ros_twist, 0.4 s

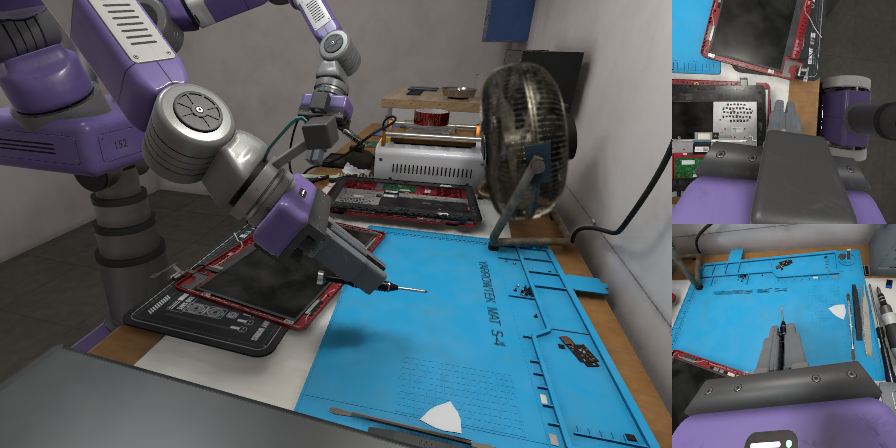R 688 -369 81, 76 19 -62, 24 -97 0, 10. L 500 -5 100, -5 -57 -82, -100 9 0, 3. Camera 754 -728 298, -25 88 -41, 96 28 2

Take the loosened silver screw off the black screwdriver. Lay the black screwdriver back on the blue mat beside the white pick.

right_twist: {linear: {x: 0.066, y: -0.102, z: -0.079}, angular: {x: 0.04, y: -0.16, z: -0.27}}
right_gripper: {position: 0.000}
left_twist: {linear: {x: 0.000, y: 0.000, z: 0.000}, angular: {x: 0.00, y: 0.00, z: 0.00}}
left_gripper: {position: 0.006}
